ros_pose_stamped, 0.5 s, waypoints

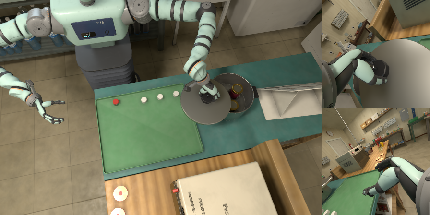R 460 -196 186, 12 96 -27, 99 -12 -1, 66, tips 13 0 104, 18 78 106, 3 79 105. L 518 460 183, 0 0 -100, -55 -84 1, 46, tips 13 -10 105, 17 -69 105, 3 -68 105. Base. Camera 896 135 1085, -38 11 -92, 20 98 3
right_pose: {position: {x: 0.4605, y: -0.1958, z: 0.1856}, orientation: {x: -0.599, y: -0.526, z: -0.450, w: 0.402}}
right_gripper: {position: 0.0663}
right_thumb: {thumb_x: 0.0130, thumb_y: -0.0002, thumb_z: 0.1043}
right_index: {index_x: 0.0175, index_y: 0.0782, index_z: 0.1055}
right_middle: {middle_x: 0.0032, middle_y: 0.0791, middle_z: 0.1050}
left_pose: {position: {x: 0.5176, y: 0.4601, z: 0.1833}, orientation: {x: 0.958, y: -0.287, z: -0.001, w: 0.003}}
left_gripper: {position: 0.0461}
left_thumb: {thumb_x: 0.0130, thumb_y: -0.0101, thumb_z: 0.1045}
left_index: {index_x: 0.0174, index_y: -0.0692, index_z: 0.1053}
left_middle: {middle_x: 0.0029, middle_y: -0.0684, middle_z: 0.1054}
base: {forward: 0.0000, left: 0.0000, turn_left: 0.000}

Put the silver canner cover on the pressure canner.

right_pose: {position: {x: 0.4601, y: -0.1960, z: 0.1858}, orientation: {x: -0.599, y: -0.526, z: -0.450, w: 0.402}}
right_gripper: {position: 0.0660}
right_thumb: {thumb_x: 0.0128, thumb_y: -0.0007, thumb_z: 0.1042}
right_index: {index_x: 0.0174, index_y: 0.0788, index_z: 0.1055}
right_middle: {middle_x: 0.0031, middle_y: 0.0794, middle_z: 0.1050}
left_pose: {position: {x: 0.4900, y: 0.5914, z: 0.1906}, orientation: {x: 0.989, y: -0.149, z: -0.001, w: 0.001}}
left_gripper: {position: 0.0312}
left_thumb: {thumb_x: 0.0156, thumb_y: -0.0436, thumb_z: 0.0950}
left_index: {index_x: 0.0168, index_y: -0.0463, index_z: 0.1004}
left_middle: {middle_x: 0.0036, middle_y: -0.0548, middle_z: 0.1023}
base: {forward: 0.0000, left: -0.0002, turn_left: 0.000}
